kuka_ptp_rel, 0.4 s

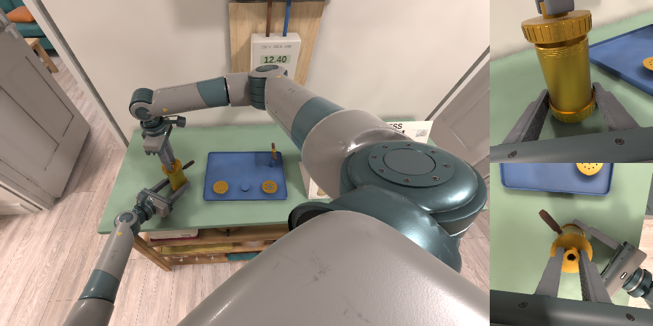R joints 71 33 -84 88 -106 84 -168, 650 -192 985, 0 1 -100, -67 74 1, 25. L joints 30 1 -49 56 -79 30 -86, 650 -197 857, 33 -89 -31, -94 -34 0, 71. Torso joints 892. Base. Head -44 52. Camera 111 -54 1609, 44 -43 -79, -69 -72 0

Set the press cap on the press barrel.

R: PTP_REL {A1 -0.83, A2 -0.31, A3 -0.33, A4 -0.80, A5 -0.65, A6 -0.92, A7 -0.31}
R: GRIP(0.1)
L: GRIP(60.6)
